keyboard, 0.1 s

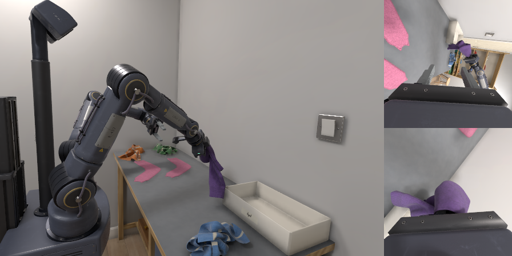R 73 261 990, 39 64 66, -4 -70 71, 4. L -166 225 1262, 60 42 -68, 28 -91 -31, 66. Base. Camera 1231, 1 14 99, 100 -4 0

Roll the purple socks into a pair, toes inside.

R> d1 s1 k2 q2 l3 x4
